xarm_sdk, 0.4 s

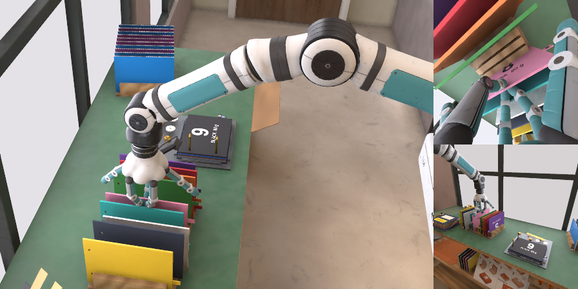R 757 -14 149, 0 0 -100, -5 100 0, 2, tips 0 -9 146, 111 -36 131, 6 7 146, -6 7 146, -110 -36 131. Base. Camera 462 920 1076, 11 -78 -61, -98 -19 6
arm.set_servo_cartesian([756.7, -14.0, 149.4, -180.0, -0.1, -177.3])
arm.set_gripper_position(13)
arm.move_thumb(0.0, -9.2, 145.6)
arm.move_index(110.8, -35.8, 131.1)
arm.move_middle(6.2, 7.0, 146.1)
arm.move_ring(-6.1, 6.8, 146.2)
arm.move_little(-110.4, -36.1, 131.2)
base.move(0.0, 0.0, 0.0)

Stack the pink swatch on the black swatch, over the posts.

arm.set_servo_cartesian([756.7, -13.9, 167.5, -180.0, -0.1, -177.3])
arm.set_gripper_position(43)
arm.move_thumb(0.0, 11.4, 130.6)
arm.move_index(100.4, -32.4, 139.8)
arm.move_middle(-6.6, -9.0, 131.3)
arm.move_ring(6.9, -9.7, 131.2)
arm.move_little(-100.8, -32.9, 139.2)
base.move(0.0, -0.2, 0.0)
